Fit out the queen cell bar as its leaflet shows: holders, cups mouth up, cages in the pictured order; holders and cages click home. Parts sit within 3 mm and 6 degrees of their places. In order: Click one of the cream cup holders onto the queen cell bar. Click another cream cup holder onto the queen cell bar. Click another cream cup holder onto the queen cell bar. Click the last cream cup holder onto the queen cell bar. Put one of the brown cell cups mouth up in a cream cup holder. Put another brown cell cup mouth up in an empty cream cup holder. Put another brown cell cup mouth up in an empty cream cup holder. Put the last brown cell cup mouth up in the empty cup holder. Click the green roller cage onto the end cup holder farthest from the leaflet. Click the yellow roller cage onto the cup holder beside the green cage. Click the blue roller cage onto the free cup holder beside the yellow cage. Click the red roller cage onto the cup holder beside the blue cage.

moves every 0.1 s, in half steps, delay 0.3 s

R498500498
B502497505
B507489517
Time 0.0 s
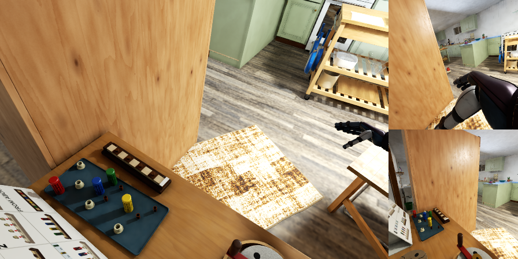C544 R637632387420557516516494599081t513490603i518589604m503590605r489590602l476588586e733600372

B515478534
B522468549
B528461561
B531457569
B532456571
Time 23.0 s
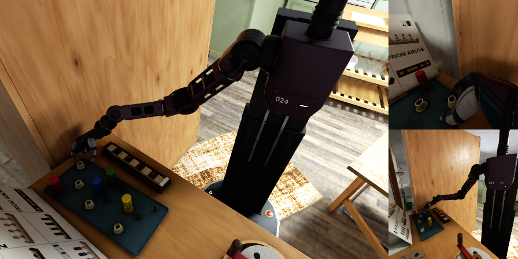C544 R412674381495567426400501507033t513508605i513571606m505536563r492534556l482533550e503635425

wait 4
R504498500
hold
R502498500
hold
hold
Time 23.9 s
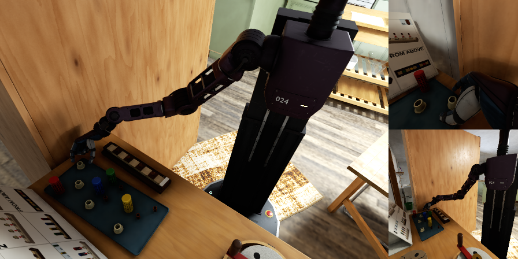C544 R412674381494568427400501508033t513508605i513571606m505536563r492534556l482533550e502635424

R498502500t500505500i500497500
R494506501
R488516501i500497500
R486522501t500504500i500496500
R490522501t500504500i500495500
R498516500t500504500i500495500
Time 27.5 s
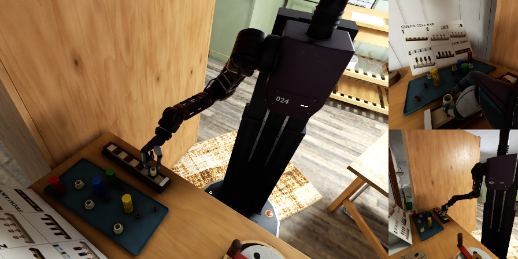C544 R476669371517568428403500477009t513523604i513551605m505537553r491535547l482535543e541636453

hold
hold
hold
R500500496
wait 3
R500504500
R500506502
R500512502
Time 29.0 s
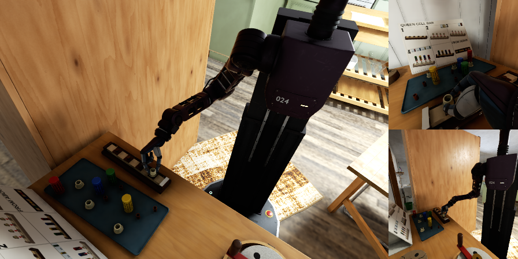C544 R476671371518567428403500476009t513523604i513551605m505537553r491536547l482535543e540636453

hold
hold
R502504496
hold
hold
R502504498
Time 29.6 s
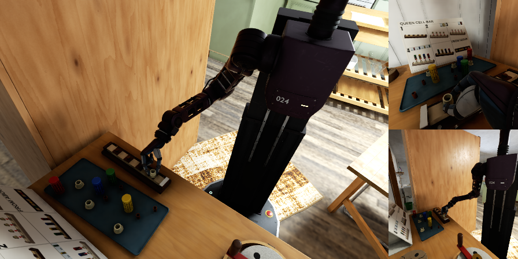C544 R476673371517567428403500476009t514523604i513551605m505537553r491536547l482535543e540636453

R502506496
hold
hold
R502498496
R502492498
R502492496
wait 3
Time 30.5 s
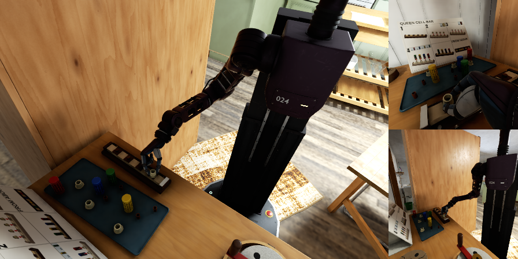C544 R476673371518567428403500476009t514523604i513551606m505537553r491536547l482535543e540636453

R502500498t501510498i502490497
R502502498t500503499i500497499
Rt500499500i500501500
Rt500497500i499503500
Rt500495500i500505500
R500498496t500483500i500519499m500501503r500500503l500498502
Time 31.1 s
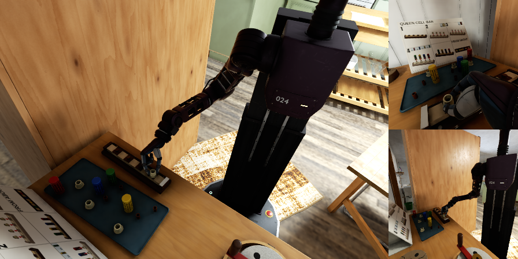C544 R476673371517567428403500477010t513523604i513552606m505537553r491536547l482535543e540636453

R497490492500496500500t500486500m500499503r500499503l500499502
R490478483502490500500t500491500i500512500m500498506r500498506l500498505
R475468458504482502500i500503500m500499507r500500504
R461460434504472502500r500500503l500500502
R448462413506466501500r500500502l501500501
R443466401506462503500r500500502l501500501
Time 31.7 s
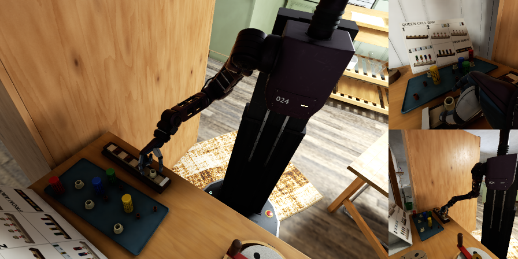C544 R475671370520568429404500474033t513508605i513571605m505537556r491535550l482534545e537636453

R441472398506462503500
R439474396507462505500r500500501l500500501
R439482398507462505500l500500501e398470390
R443492403507464505500r500499501
R455510420504470504500
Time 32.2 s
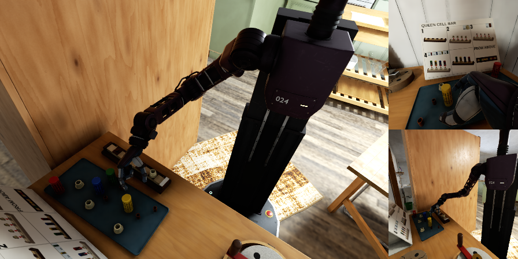C544 R463663349537571440415500448033t513508605i513571605m505537562r491535554l482533549e507631442

R468526441502476504500
R482548464502476504500
R492560481502478504500
R499552492502482504500
R504536498502488504500
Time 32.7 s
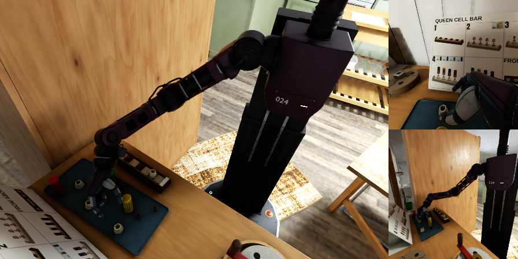C544 R451663329549575455433501426033t513508605i513571605m505537562r492534555l482533550e490626415

R504518500
R502508502500498502500
hold
hold
hold
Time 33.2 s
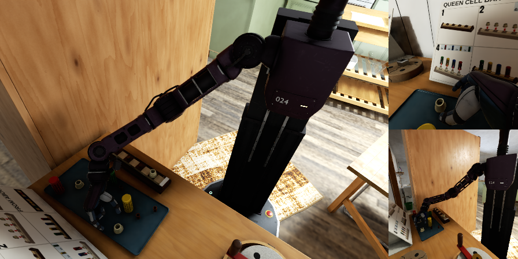C544 R450674327553576464443500418033t513508605i513571605m505537562r492534556l482533550e489625402

hold
hold
R504498502
hold
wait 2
R508500497t500505500i500495500
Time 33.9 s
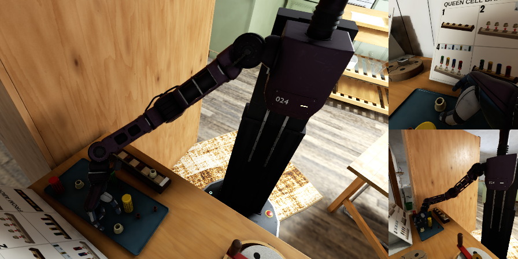C544 R450674327553577464443500418033t513508605i513571605m505537562r492534556l482533550e489625402

R515504492
R525514485i500495500
R530522481t500504500i500495500
R525524485t500504500i500495500
R515520492t500504500i500495500
R506510497t500504500i500495500
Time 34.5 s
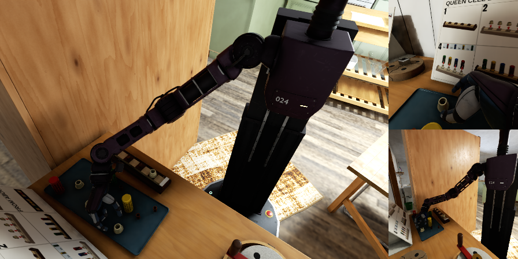C544 R452675325553577463443500418027t513512605i513566605m505537562r492534556l482533550e491627403

Rt500504500i500495500
Rt500504500i500495500
Rt499505500i500495500
Rt499505500i500495500
Rt499505500i500494500
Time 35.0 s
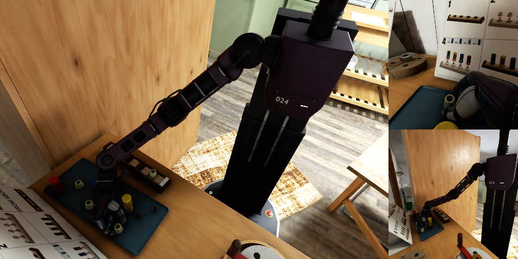C544 R455679323553577463443500418018t513517605i513559605m505537562r492534556l482533550e492628401

Rt500505500i500494500
Rt500502499i500497499
R500488502500502500500t501506498i501493497r500500499
R500474504t501511497i502489496m500500497r500500497l501500498
R503450510500506500500t501513496i502489496
